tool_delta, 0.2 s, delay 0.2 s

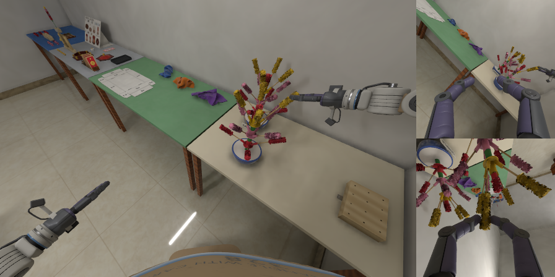R 325 342 507, -63 39 67, -78 -29 -56, 15, tips 0 -16 145, 0 15 145. L -345 491 223, 44 16 88, 68 -70 -21, 41, tips 0 29 146, 0 -29 147. Base. Head -6 49. Camera 764, 0 75 66, 100 0 0

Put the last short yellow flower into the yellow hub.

R512500513500500500486t500508497i500489496 L500500500500500500499i500500500 B500500500 E500500
